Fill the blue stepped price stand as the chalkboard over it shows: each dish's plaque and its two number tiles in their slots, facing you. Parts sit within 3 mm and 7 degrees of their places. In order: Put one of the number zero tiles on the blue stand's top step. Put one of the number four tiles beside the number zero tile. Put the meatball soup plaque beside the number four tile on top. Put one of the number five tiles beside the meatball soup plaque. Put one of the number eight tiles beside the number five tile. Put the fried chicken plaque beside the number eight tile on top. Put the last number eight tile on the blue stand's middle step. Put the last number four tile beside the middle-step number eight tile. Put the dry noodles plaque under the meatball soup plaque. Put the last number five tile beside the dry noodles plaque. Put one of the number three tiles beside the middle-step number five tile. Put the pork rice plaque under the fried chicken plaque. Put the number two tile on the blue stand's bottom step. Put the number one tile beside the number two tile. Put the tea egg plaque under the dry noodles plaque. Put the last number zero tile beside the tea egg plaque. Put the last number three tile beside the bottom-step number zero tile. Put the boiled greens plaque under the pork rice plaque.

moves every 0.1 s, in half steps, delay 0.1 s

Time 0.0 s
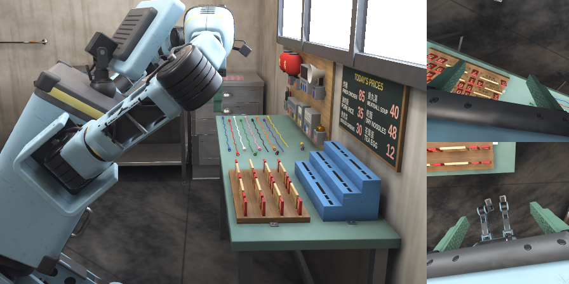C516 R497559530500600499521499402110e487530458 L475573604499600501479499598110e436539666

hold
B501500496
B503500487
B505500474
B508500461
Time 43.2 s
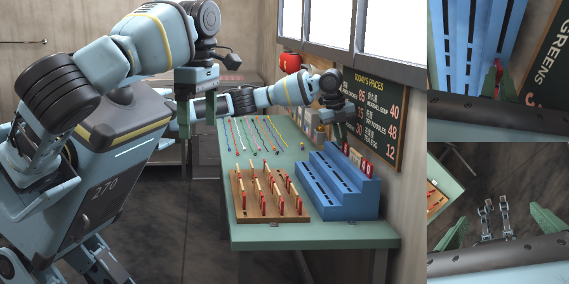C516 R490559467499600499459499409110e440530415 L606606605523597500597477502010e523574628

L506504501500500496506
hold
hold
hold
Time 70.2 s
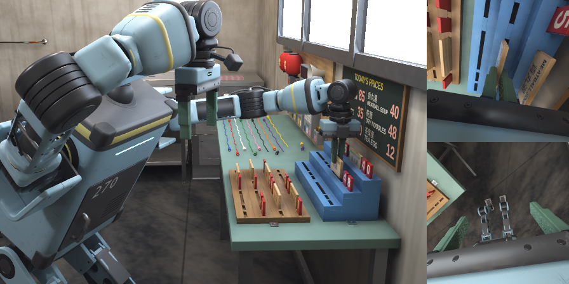C516 R491559467499600499459499409110e440529415 L593611572499600501600501502007e530572612

hold
hold
L500502500
L500506500
L500510500
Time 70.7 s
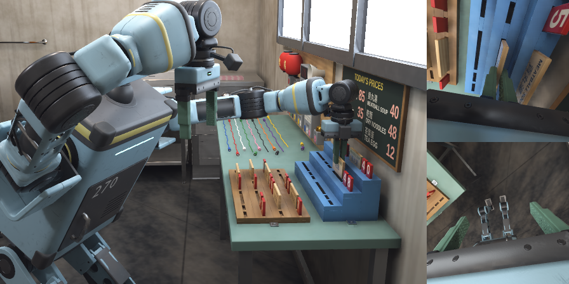C516 R491559467499600499459499409110e440529415 L594612572500600501600500502007e530572612

L500512500
L500512500
L500510500
L500510500
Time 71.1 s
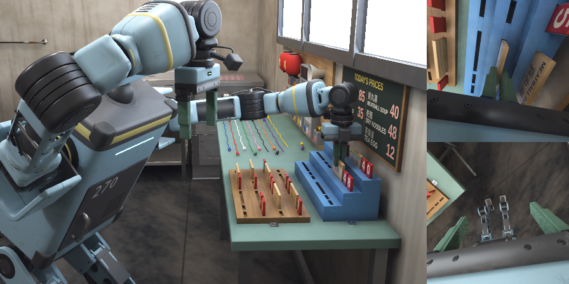C516 R491559467499600499459499409110e440529415 L594614572500600501600500502007e530573613

L500512500
L500512500
L500510500498500499515
hold
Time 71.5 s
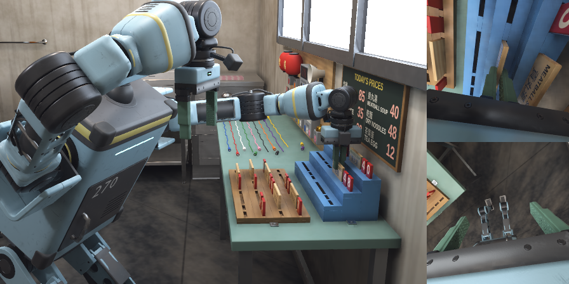C516 R491559467499600499459499409110e440529415 L594617572500600501600500502007e530575613

L500502500500500500500
hold
hold
hold
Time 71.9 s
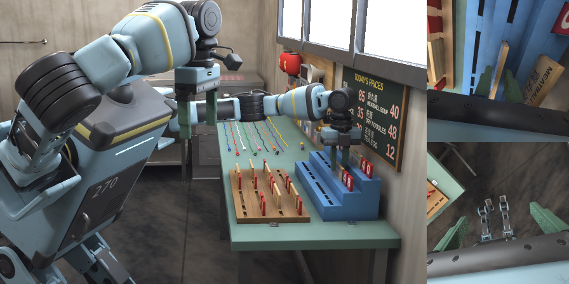C516 R491559467499600499459499409110e440529415 L594617572500600500600500502022e530575613

L500480500
L496460503
L475446510
L449448521
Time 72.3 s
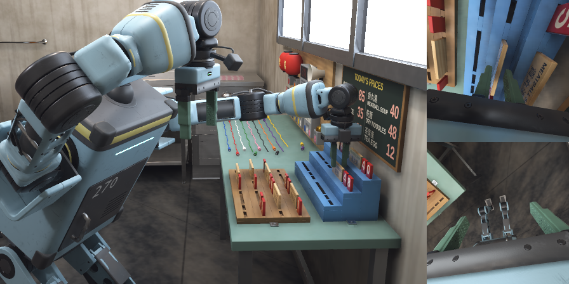C516 R491559467499600499459499409110e440529415 L593612572500600501600500502022e529572615

L425468534
L409498539e455508589
L403520541e448510590
L403530541e440512586
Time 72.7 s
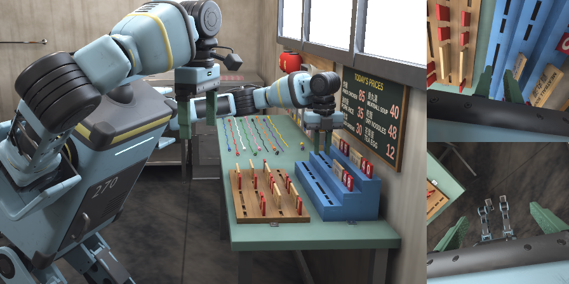C516 R491558467499600499459499409110e440529415 L576607580501600501600499502022e520573632

L403536541
L406540540
L412552536
L418560533
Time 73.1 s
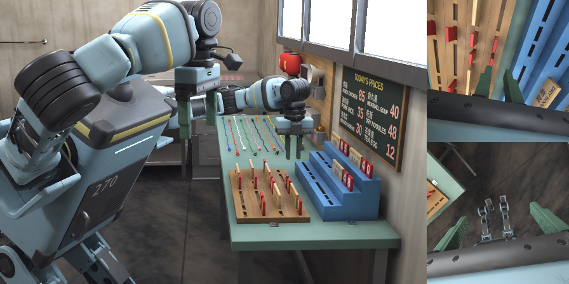C516 R491559467499600499459499409110e440529414 L556614588501600501600499502022e507576648

L441570524
L465574516
L485560508
L495538502
